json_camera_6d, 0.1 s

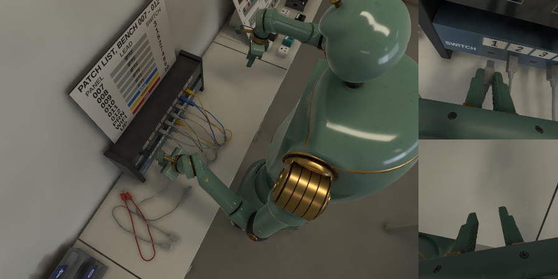R 173 -340 1072, -16 40 90, 5 -91 41, 33. L -180 86 972, -61 1 79, 47 -80 37, 14. Base. Camera 998, -2 -41 -91
{"right": {"position": [0.173, -0.340, 1.072], "rotation": [-0.986, -0.113, -0.121, 0.054, -0.910, 0.410], "gripper": 0.033}, "left": {"position": [-0.180, 0.086, 0.972], "rotation": [-0.640, -0.596, -0.485, 0.470, -0.803, 0.366], "gripper": 0.014}, "base": [0.000, 0.000, 0.000]}

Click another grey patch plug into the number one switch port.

{"right": {"position": [0.173, -0.340, 1.072], "rotation": [-0.986, -0.113, -0.121, 0.054, -0.910, 0.410], "gripper": 0.033}, "left": {"position": [-0.184, 0.085, 0.971], "rotation": [-0.640, -0.596, -0.485, 0.470, -0.803, 0.366], "gripper": 0.000}, "base": [0.000, 0.000, 0.000]}
